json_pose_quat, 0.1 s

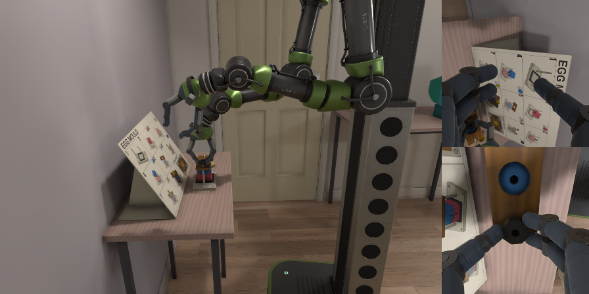R 496 26 921, 0 0 -100, -97 -22 0, 20, tips 0 -20 145, 12 16 147, -12 17 146. L 508 269 1124, 55 4 -83, 83 -3 55, 39, tips 0 29 146, 12 -27 147, -12 -27 147. Camera 243 1057 1362, 16 -92 -35, -99 -16 -4
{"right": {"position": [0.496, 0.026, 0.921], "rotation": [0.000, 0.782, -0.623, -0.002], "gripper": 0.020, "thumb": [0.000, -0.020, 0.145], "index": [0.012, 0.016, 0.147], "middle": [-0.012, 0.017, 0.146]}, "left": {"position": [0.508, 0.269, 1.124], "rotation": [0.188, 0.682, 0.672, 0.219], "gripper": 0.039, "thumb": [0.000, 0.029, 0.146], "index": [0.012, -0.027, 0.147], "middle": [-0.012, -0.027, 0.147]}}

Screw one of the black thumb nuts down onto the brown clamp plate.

{"right": {"position": [0.496, 0.026, 0.916], "gripper": 0.005, "thumb": [0.000, -0.009, 0.141], "index": [0.012, 0.006, 0.143], "middle": [-0.012, 0.008, 0.143]}, "left": {"position": [0.508, 0.268, 1.124], "rotation": [0.188, 0.683, 0.671, 0.219], "index": [0.012, -0.028, 0.147], "middle": [-0.012, -0.028, 0.147]}}
